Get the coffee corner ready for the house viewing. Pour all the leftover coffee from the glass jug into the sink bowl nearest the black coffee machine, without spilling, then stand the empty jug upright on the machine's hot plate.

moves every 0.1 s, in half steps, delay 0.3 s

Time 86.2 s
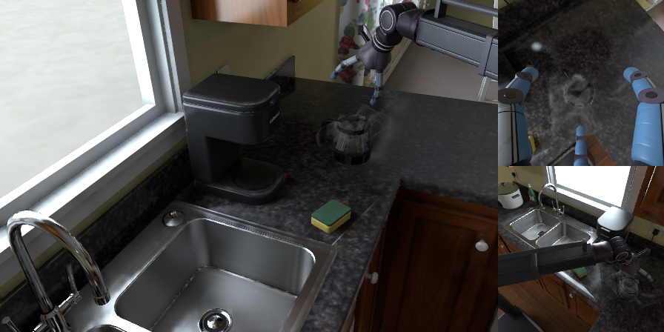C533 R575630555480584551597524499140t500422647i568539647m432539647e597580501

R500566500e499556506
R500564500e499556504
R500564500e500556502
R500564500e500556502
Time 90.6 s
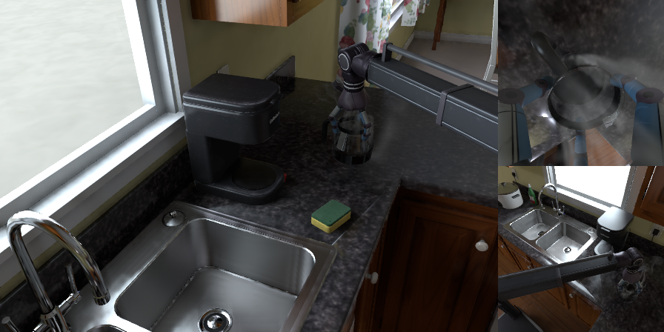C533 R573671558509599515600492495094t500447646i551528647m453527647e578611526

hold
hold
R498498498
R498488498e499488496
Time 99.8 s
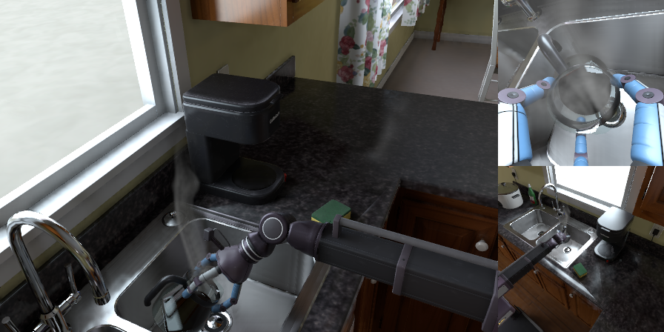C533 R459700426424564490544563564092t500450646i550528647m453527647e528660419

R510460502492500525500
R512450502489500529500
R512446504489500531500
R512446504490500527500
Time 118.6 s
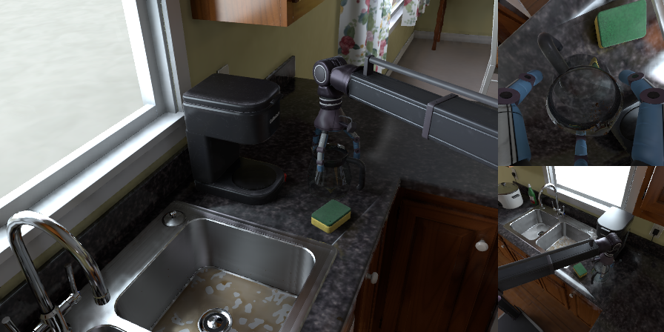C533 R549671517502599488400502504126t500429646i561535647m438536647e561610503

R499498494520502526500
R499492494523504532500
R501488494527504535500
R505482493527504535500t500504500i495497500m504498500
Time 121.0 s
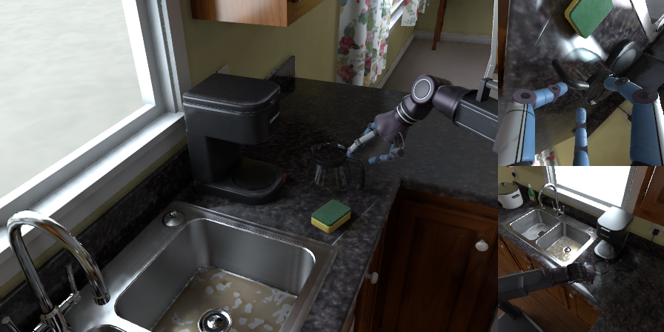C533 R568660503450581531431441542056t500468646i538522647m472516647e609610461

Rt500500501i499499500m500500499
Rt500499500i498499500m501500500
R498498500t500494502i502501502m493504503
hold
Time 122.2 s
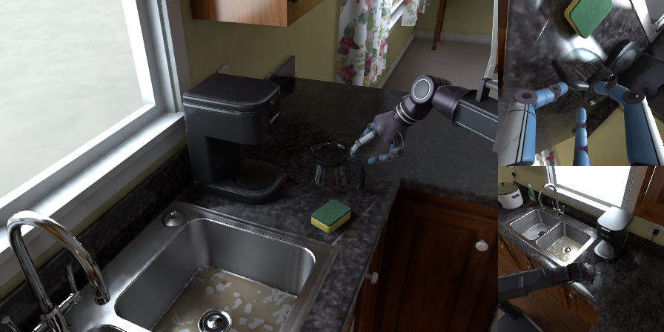C533 R568660503450581531431441542048t500468647i528516647m473516647e609610461

R500568500e495556505
R500568500e497556506
R500562500e499556504
R500552500501500504500e506556499
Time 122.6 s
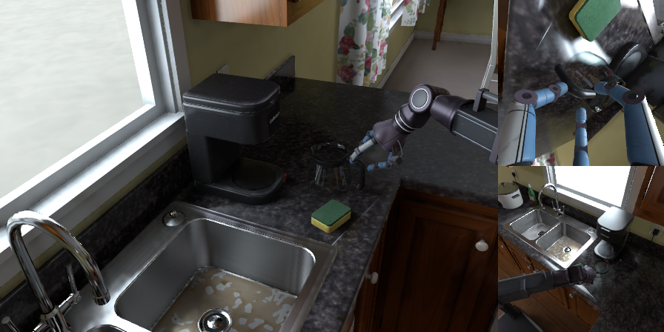C533 R568668503451582531430442542048t500468647i528516647m473516647e608618462

R502534500e507538497
hold
hold
R500498500
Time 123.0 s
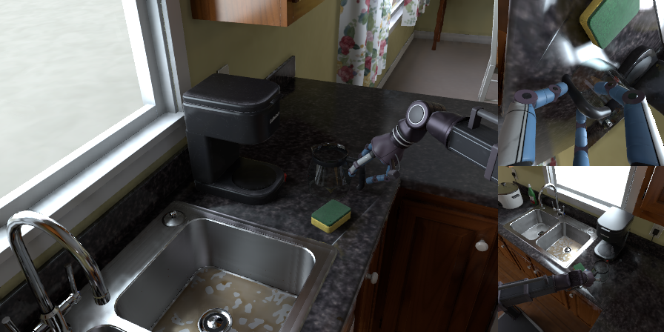C533 R568677503450581531431441542048t500468647i528516647m473516647e609628462

hold
hold
Rt500505500i495498500m505497500
hold
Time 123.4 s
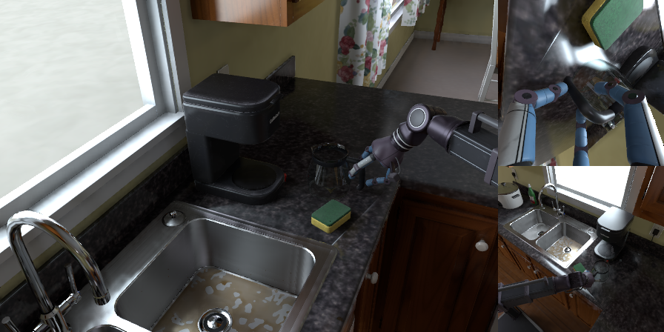C533 R568678504450581531431441542048t500468647i528516647m473516647e609628462

Rt500503500i498499500m501499500
Rt500506498i492496497m507496497
Rt500502500i499499500m502499500
Rt500504500i496498500m504498500
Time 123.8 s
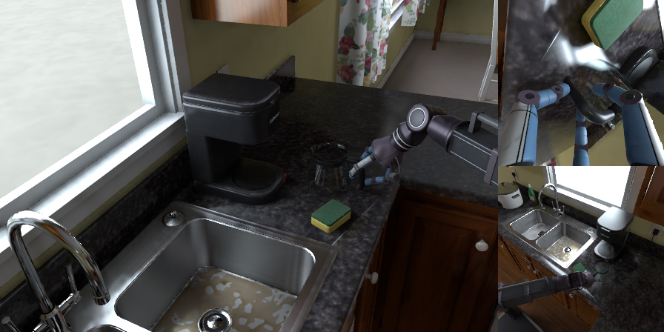C533 R568678504450581531431441542039t500472647i524514647m477514647e609628462

Rt500498501i498498501m502499501
Ri496498500m504498500
Rt500498500i496498500m504497500
Ri496498500m504497500
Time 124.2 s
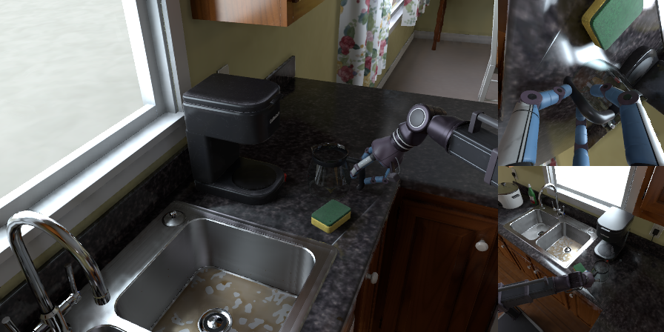C533 R568678503450581531431441542031t500475647i520512646m480511647e609628462

Ri496498500m504497500
Ri496497500m504498500
Ri496497500m505498500
Ri496497500m505498500
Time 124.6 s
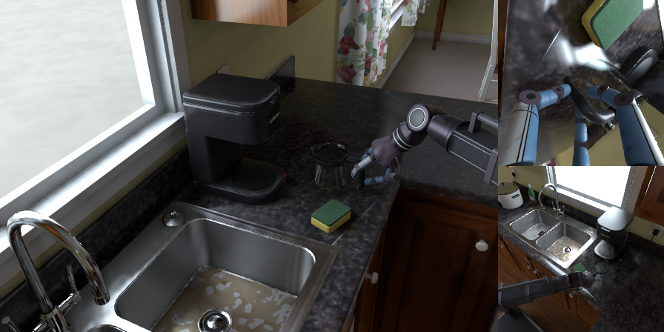C533 R568678504450581531431441542026t500473647i516509647m485508647e609628462

Ri496498500m505497500
Ri495498500m500500499
Rt500504499i496498498m505497497
Rt500513495i485492490m516491490
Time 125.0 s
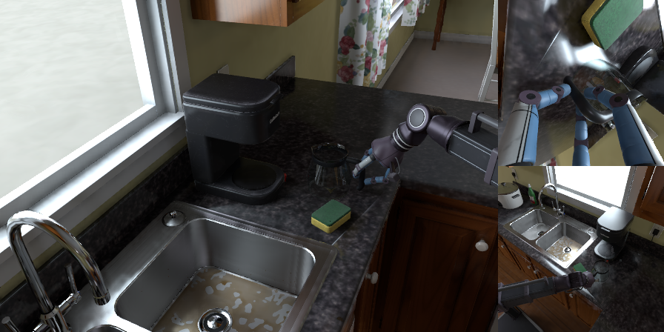C533 R568678504450581531431441542019t500473647i512507647m489507647e609628462

Rt500520491i477486482m525485482
Rt500522489i474485479m528484478
Rm526484479
hold
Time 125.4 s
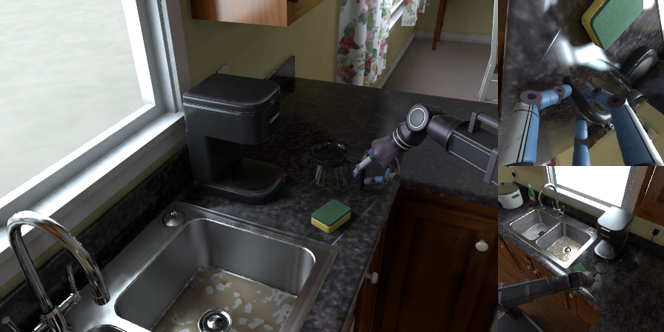C533 R568678504450581531431441542014t500476646i509505646m491506646e609628462

hold
Rt500520491
hold
R502496498
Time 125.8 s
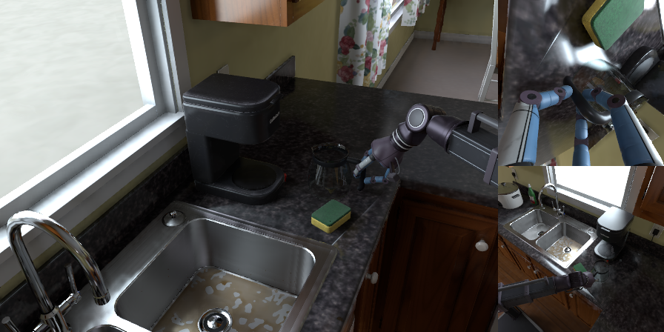C533 R568678504450581530431442542013t500477645i509505646m491506646e609628462

hold
hold
hold
hold
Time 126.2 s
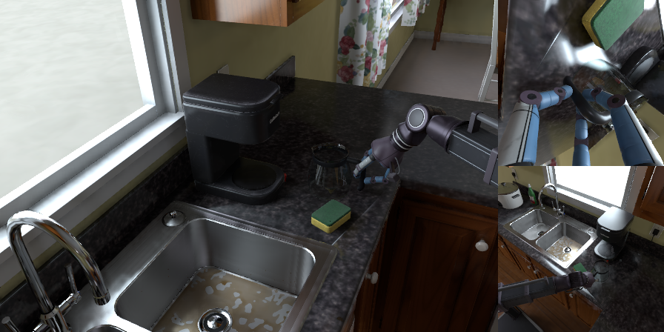C533 R568678503450581531431441542013t500477645i509505646m491506646e609628462

R500490500e502492498
R500474500e502476498
R500454500e502460498
R502442498e505448497
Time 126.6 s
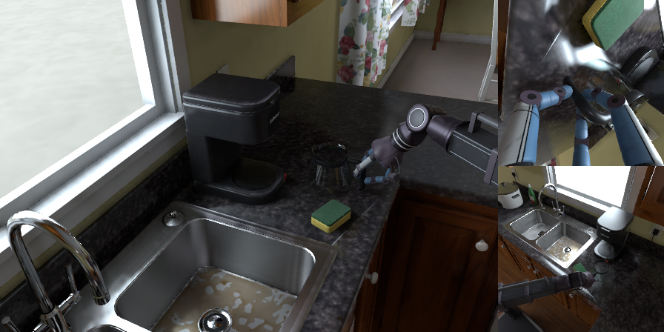C533 R568678503450581531431441542013t500477645i509505646m491506646e609628462

R502438498502500502500e505444497
R502446498i477485481e505452497
R500466500
R500484500502500502500
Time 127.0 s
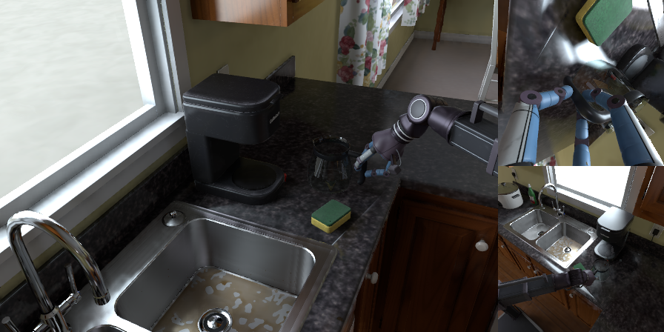C533 R568670503450581530431442542012t500477645i507506645m493506646e609620462

hold
hold
hold
R492496497
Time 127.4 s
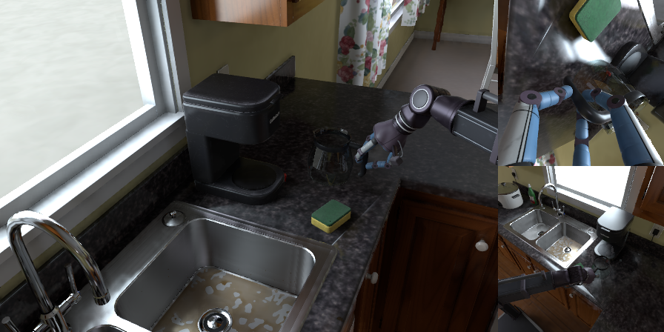C533 R568666504450581531431441542012t500477645i507505645m493506646e609616462

R483496495
R461498494500496500500
R442498495500494500500i478485482m524482479
R419500497500492500500
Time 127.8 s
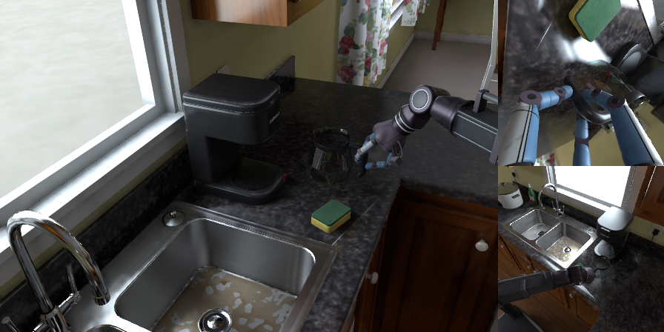C533 R567666503450581531431441542012t500477645i507505645m493506646e608616461

R405500499500492500500
R396498502
R394498503
R395496507
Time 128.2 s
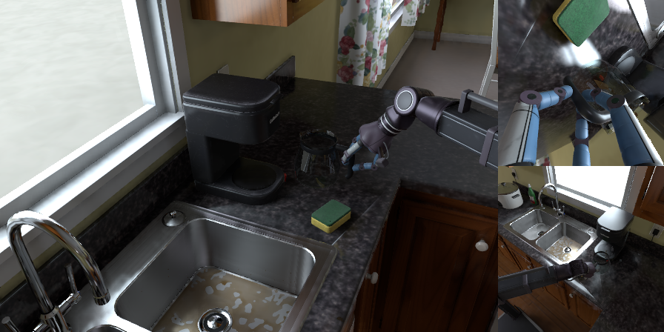C533 R554666503449581528429442540012t500477645i508505645m493506646e597616463

R399496512
R406496517
R416496519
R430496519
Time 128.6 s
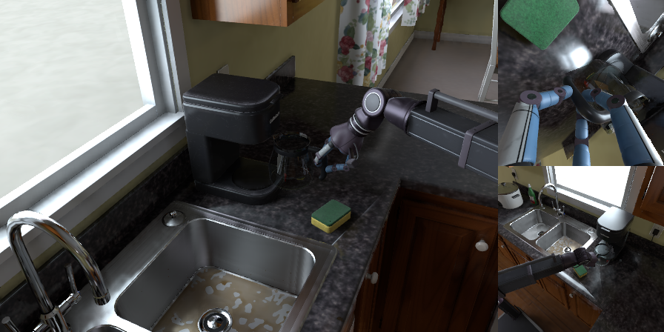C533 R536666504450582528428442539012t500477645i508505645m493506646e581616466

R443496517
R455496517
R461496516
R467496515
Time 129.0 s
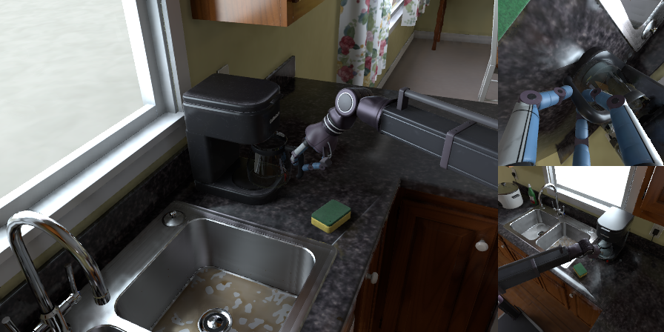C533 R523666507449582528428442539012t500477645i508505645m493506646e569616470

R471496514
R478498511i479484482m524481478
R482500509500500500500
R489502506498500498500
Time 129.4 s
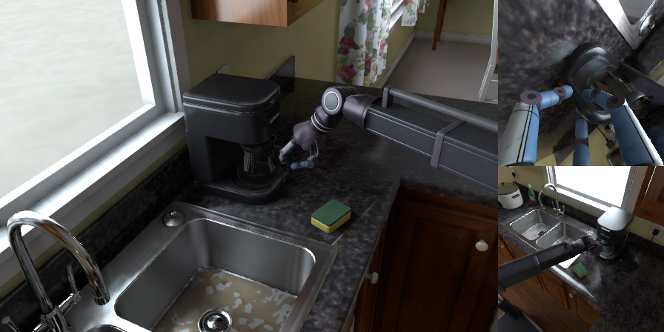C533 R516666510449582528428442539012t500477645i508505645m493506646e563616473

R493502503498500498500
R498502502498500498500
R498502500498500498500
hold
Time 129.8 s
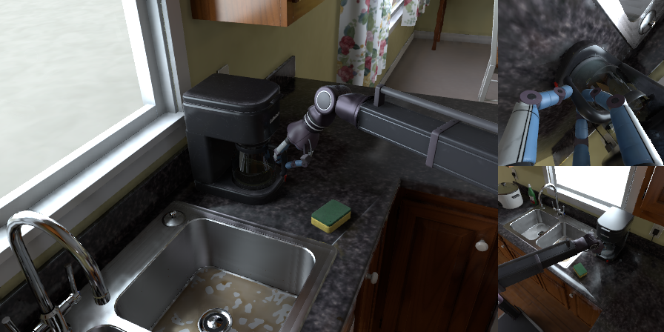C533 R513667512451583527427444540012t500477645i508505645m493505646e559616475

hold
hold
R500500500500500500500t500516494i483488488m519486485
Rt500505498i494496497m507495496
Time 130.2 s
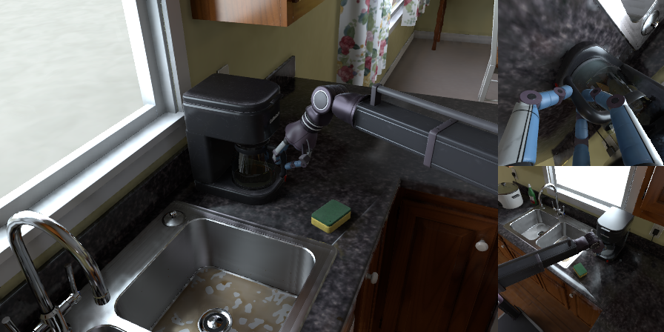C533 R513668512452584526426446540011t500476645i508505645m493505645e558616476

Rt500499500i501500500m499500500
Ri501501500m499501500
Rt500499500i501501500m499501500
Rt500498500i502500499m499500499
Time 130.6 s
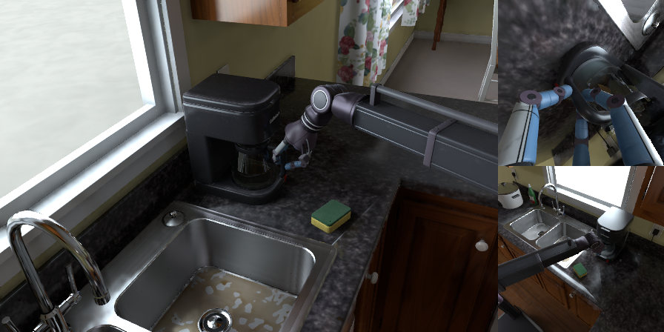C533 R513668512453584526426446540014t500475645i509505646m492506646e558616476

Rt500493500i507503499m494502499
Rt500487501i519510500m481509500
Ri519510501m479510500
Rt500494501i512507501m486507501
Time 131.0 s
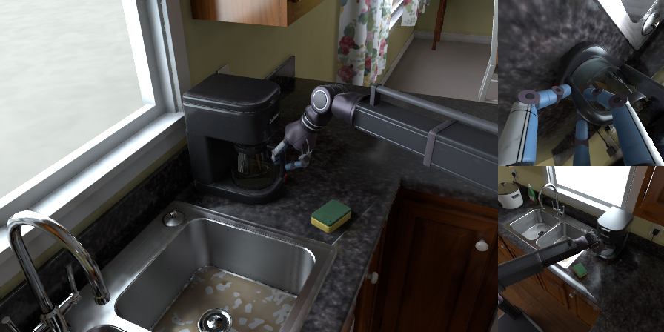C533 R513668512452584526426446540021t500472645i512507645m489508646e558616476

R502500500i505503500
R507500497t500494500i506504500m494504500
R515500492t500488500i511506500m490506500
R531500485t500484500i514508500m487508500
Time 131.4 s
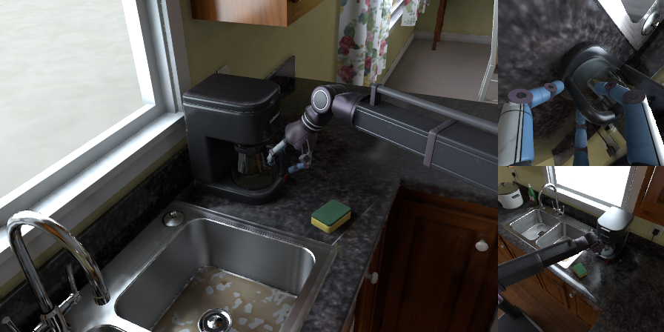C533 R513668512452584526426446540054t500462647i529516646m471517647e558616476

R547500475t500490500m490506500
R564500466t500497500
R580500458t500502500
R589500454t500503500
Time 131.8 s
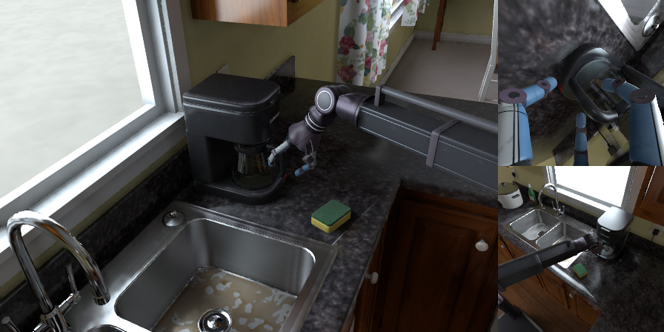C533 R517668509452584526426446540083t500447647i541524646m459524647e562616474

R589500454
R580500458
R564500466
R547500475
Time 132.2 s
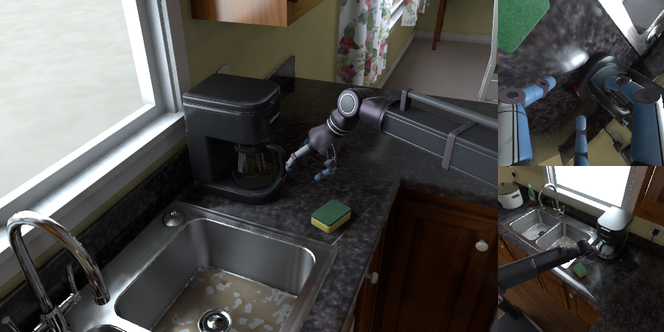C533 R532668502452584526426446540085t500449647i543525646m457525647e576616465

R531500485
R515500492
hold
hold
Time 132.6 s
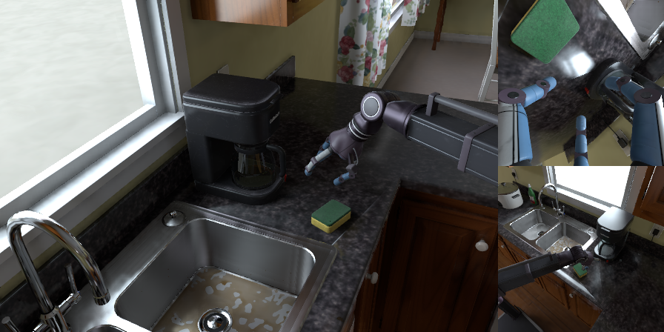C533 R541668497452584526426446540084t500449647i543525646m457525647e584616460

R500500500
hold
hold
hold
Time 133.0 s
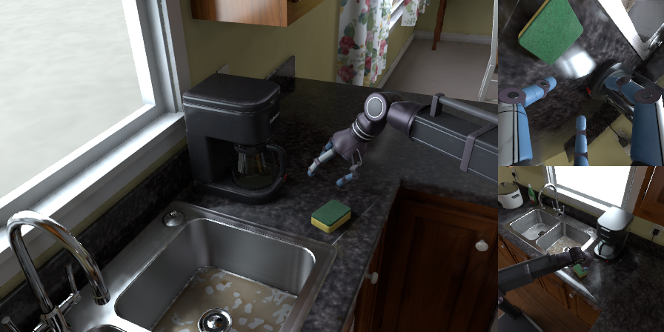C533 R542668496452584526426446540084t500449647i543525646m457525647e585616459

hold
hold
hold
hold
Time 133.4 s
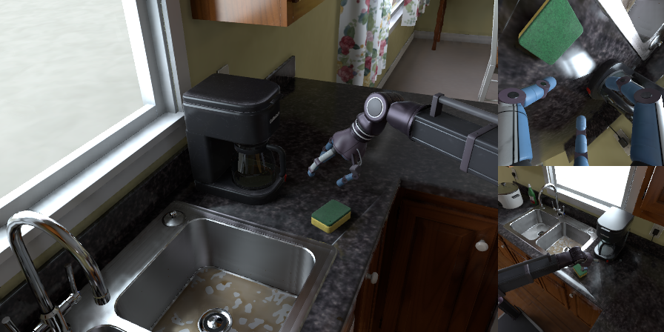C533 R542668496452584526426446540084t500449647i543525646m457525647e585616459

hold
hold
hold
hold
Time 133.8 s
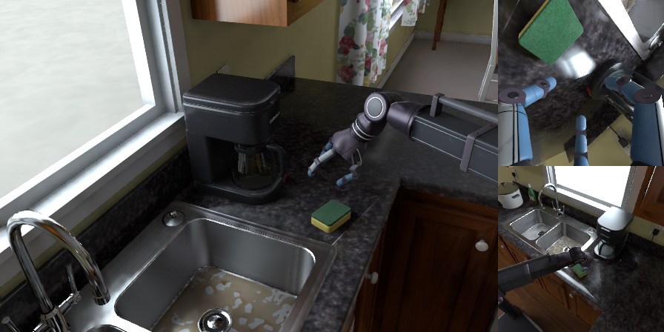C533 R542668496452584526426446540084t500449647i543525646m457525647e585616459

hold
hold
hold
hold
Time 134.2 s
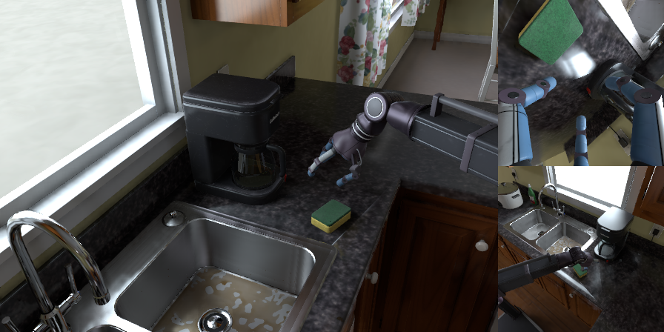C533 R542668496452584526426446540084t500449647i543525646m457525647e585616459

hold
hold
hold
hold
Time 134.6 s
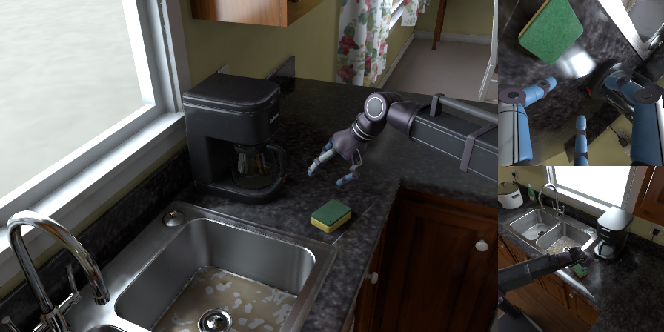C533 R542668496452584526426446540084t500449647i543525646m457525647e585616459

hold
hold
hold
hold
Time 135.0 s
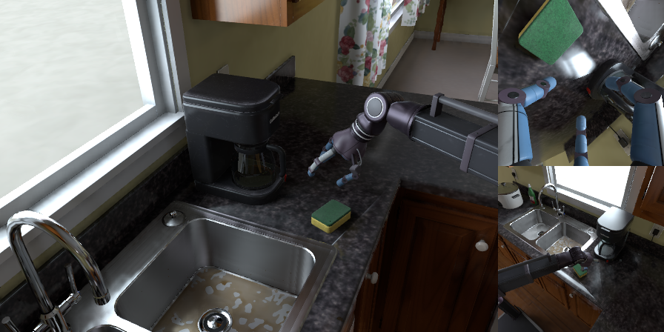C533 R542668496452584526426446540084t500449647i543525646m457525647e585616459

done
